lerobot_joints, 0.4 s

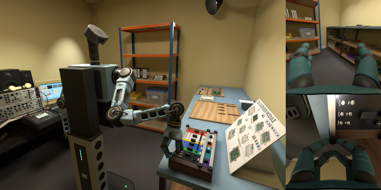R joints -50 6 92 107 38 -111 17, -127 -579 937, -26 2 -97, -7 -100 -1, 16, tips 19 -17 131, 19 15 131, -19 5 131, -19 -8 131. L joints -9 34 -80 38 48 96 89, 204 260 733, 83 -54 10, -55 -84 4, 112, tips 19 66 131, 19 -66 131, -19 -66 131, -19 66 131. Torso joints 767. Base. Camera -698 -720 1401, 86 42 -28, 44 -90 -2
{"right_j1.pos": -50.2, "right_j2.pos": 6.3, "right_j3.pos": 91.6, "right_j4.pos": 107.2, "right_j5.pos": 38.0, "right_j6.pos": -111.2, "right_j7.pos": 16.7, "right_grip.pos": 14, "right_thumb_x.pos": 18.7, "right_thumb_y.pos": -16.8, "right_thumb_z.pos": 131.4, "right_index_x.pos": 18.6, "right_index_y.pos": 14.9, "right_index_z.pos": 130.9, "right_middle_x.pos": -18.6, "right_middle_y.pos": 5.1, "right_middle_z.pos": 130.7, "right_ring_x.pos": -18.6, "right_ring_y.pos": -7.7, "right_ring_z.pos": 130.8, "left_j1.pos": -8.8, "left_j2.pos": 34.4, "left_j3.pos": -79.6, "left_j4.pos": 37.7, "left_j5.pos": 47.9, "left_j6.pos": 96.0, "left_j7.pos": 88.5, "left_grip.pos": 100, "left_thumb_x.pos": 18.6, "left_thumb_y.pos": 66.1, "left_thumb_z.pos": 131.1, "left_index_x.pos": 18.6, "left_index_y.pos": -66.0, "left_index_z.pos": 131.1, "left_middle_x.pos": -18.6, "left_middle_y.pos": -66.0, "left_middle_z.pos": 131.1, "left_ring_x.pos": -18.6, "left_ring_y.pos": 66.1, "left_ring_z.pos": 131.0, "t1.pos": 766.6, "forward.pos": 0.0, "left.pos": 0.0, "turn_left.pos": 0.0}

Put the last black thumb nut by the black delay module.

{"right_j1.pos": -49.8, "right_j2.pos": 5.9, "right_j3.pos": 90.7, "right_j4.pos": 106.6, "right_j5.pos": 37.4, "right_j6.pos": -109.9, "right_j7.pos": 16.6, "right_grip.pos": 1, "right_thumb_x.pos": 18.7, "right_thumb_y.pos": -12.8, "right_thumb_z.pos": 130.1, "right_index_x.pos": 17.6, "right_index_y.pos": 8.4, "right_index_z.pos": 128.6, "right_middle_x.pos": -18.6, "right_middle_y.pos": 0.2, "right_middle_z.pos": 128.7, "right_ring_x.pos": -18.6, "right_ring_y.pos": -3.0, "right_ring_z.pos": 128.8, "left_j1.pos": -8.8, "left_j2.pos": 34.4, "left_j3.pos": -79.6, "left_j4.pos": 37.8, "left_j5.pos": 47.8, "left_j6.pos": 96.0, "left_j7.pos": 88.4, "left_grip.pos": 100, "left_thumb_x.pos": 18.6, "left_thumb_y.pos": 66.1, "left_thumb_z.pos": 131.0, "left_index_x.pos": 18.6, "left_index_y.pos": -66.1, "left_index_z.pos": 131.1, "left_middle_x.pos": -18.6, "left_middle_y.pos": -66.1, "left_middle_z.pos": 131.0, "left_ring_x.pos": -18.6, "left_ring_y.pos": 66.1, "left_ring_z.pos": 131.0, "t1.pos": 766.5, "forward.pos": -0.1, "left.pos": 0.1, "turn_left.pos": 0.0}
